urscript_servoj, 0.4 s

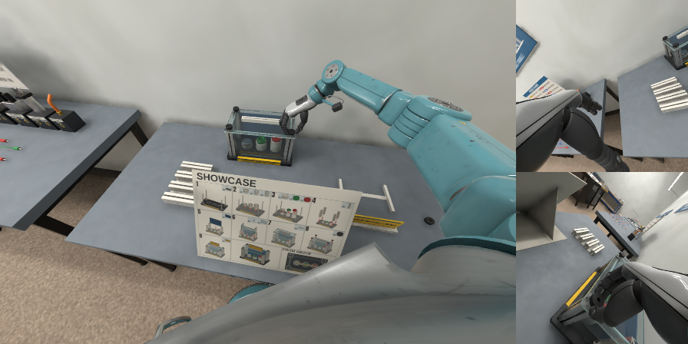R joints 78 45 -71 52 110 -71 -68, 588 -334 964, 0 -1 -100, 39 92 -1, 22, tips 15 30 124, 24 68 126, 7 67 125. L joints 67 70 -18 118 77 -105 34, 424 378 1212, 0 0 -100, -100 0 0, 96, tips 15 12 123, 21 -106 124, 4 -106 125. Torso joints 341. Base. Head -20 52. Camera 128 -25 1390, 58 -21 -79, -34 -94 0
servoj([1.3633, 0.7781, -1.2328, 0.9029, 1.9151, -1.2451, -1.1889]) # right
rq_move(195) # right
set_thumb([0.015, 0.030, 0.124]) # right
set_index([0.024, 0.068, 0.126]) # right
set_middle([0.007, 0.067, 0.125]) # right
servoj([1.1700, 1.2200, -0.3142, 2.0648, 1.3486, -1.8337, 0.5941]) # left
rq_move(0) # left
set_thumb([0.015, 0.012, 0.123]) # left
set_index([0.021, -0.106, 0.124]) # left
set_middle([0.004, -0.106, 0.125]) # left
set_torso([0.341])
set_base([0.000, 0.000, 0.0000])
set_head([-0.3467, 0.9064])

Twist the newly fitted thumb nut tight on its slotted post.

servoj([1.3785, 0.9984, -1.3964, 1.4056, 1.5153, -0.8332, -0.1469]) # right
rq_move(240) # right
set_thumb([0.017, 0.041, 0.121]) # right
set_index([0.023, 0.060, 0.123]) # right
set_middle([0.006, 0.061, 0.123]) # right
servoj([1.1727, 1.2184, -0.3151, 2.0648, 1.3479, -1.8362, 0.5944]) # left
